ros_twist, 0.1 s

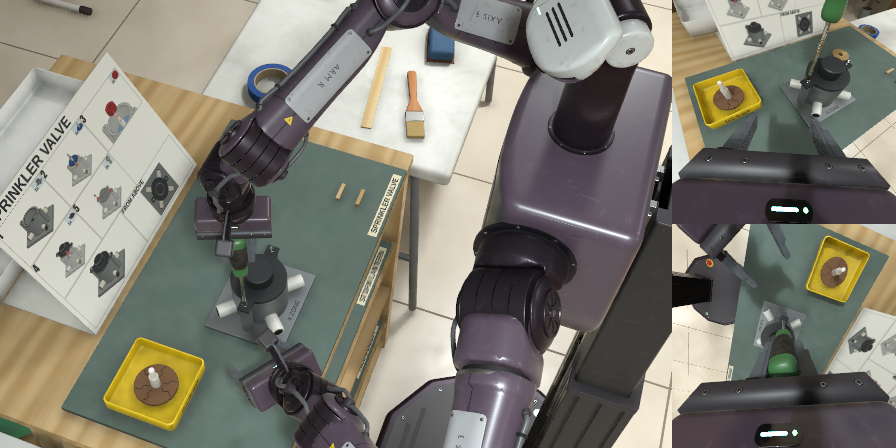R 491 116 259, 1 0 -100, 92 39 1, 29. L 423 218 131, 63 -43 -65, -57 -82 0, 76. Base. Camera 91 801 1434, 19 -55 -81, -94 -35 1

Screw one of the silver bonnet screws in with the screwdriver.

right_twist: {linear: {x: 0.000, y: 0.000, z: 0.000}, angular: {x: 0.00, y: 0.01, z: 1.90}}
right_gripper: {position: 0.000}
left_twist: {linear: {x: 0.000, y: 0.000, z: 0.000}, angular: {x: 0.00, y: 0.00, z: 0.00}}
left_gripper: {position: 0.076}
cmd_vel: {linear: {x: 0.000, y: 0.000}, angular: {z: 0.00}}
